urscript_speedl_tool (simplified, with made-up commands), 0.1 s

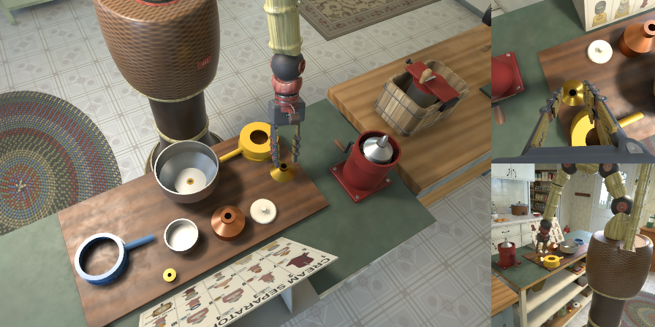R 141 810 530, 7 92 -39, -98 0 -19, 44. Base. Camera 907, 2 85 53, 100 -3 0

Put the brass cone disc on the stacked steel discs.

speedl(in_tool([-0.005, -0.002, 0.004, 0.00, 0.00, 0.00]), a=5)
rq_move(170)
set_base([0.000, 0.000, 0.00])
